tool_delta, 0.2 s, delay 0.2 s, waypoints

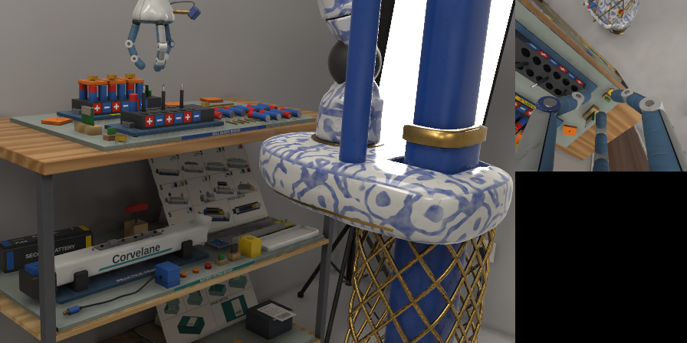R -226 139 1494, 0 100 1, -52 1 -86, 35, tips 0 -26 147, 22 13 147, -22 13 147. Base. Camera 1186, 1 24 97, 100 -5 0

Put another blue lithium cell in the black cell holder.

R499500500500500501501i500500500m500500500 B439533500
